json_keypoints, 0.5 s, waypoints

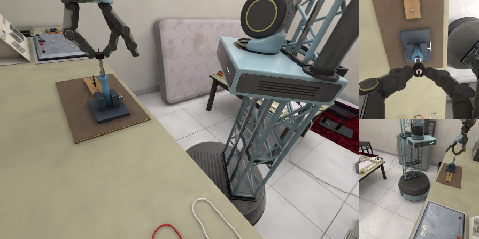R 558 182 1036, -4 -3 -100, -87 -49 4, 18, tips 0 -22 175, 30 95 176, 0 19 177, -30 94 176. Camera 323 682 1209, -3 -79 -61, -99 -5 10
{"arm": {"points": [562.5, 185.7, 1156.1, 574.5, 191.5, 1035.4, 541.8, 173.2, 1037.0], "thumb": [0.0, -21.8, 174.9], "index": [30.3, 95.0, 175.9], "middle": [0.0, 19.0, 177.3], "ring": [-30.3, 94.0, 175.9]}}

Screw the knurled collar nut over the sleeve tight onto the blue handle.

{"arm": {"points": [562.5, 185.7, 1141.6, 568.3, 188.1, 1021.2, 548.3, 176.8, 1022.2], "thumb": [0.0, -16.1, 173.2], "index": [30.3, 94.8, 176.0], "middle": [0.0, 8.9, 173.6]}}
